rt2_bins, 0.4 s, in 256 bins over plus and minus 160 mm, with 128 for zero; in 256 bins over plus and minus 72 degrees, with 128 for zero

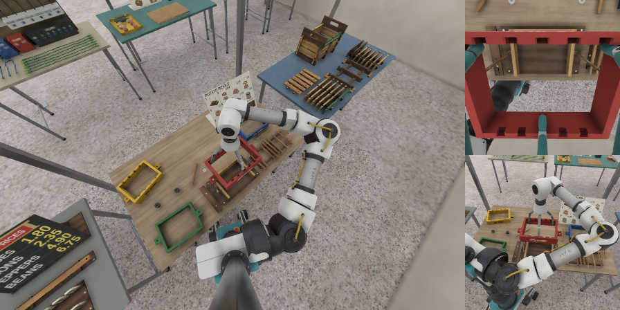R 423 -102 314, -2 -1 -100, -7 -100 1, 175, tips 0 -103 196, 89 52 195, -74 43 202. Base. Camera 97 -23 1053, 42 -11 -90, -26 -97 0

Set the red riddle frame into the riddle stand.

0 128 128 107 129 128 128 0 128 128 128 128 127 129 128 128 128 128 128 128
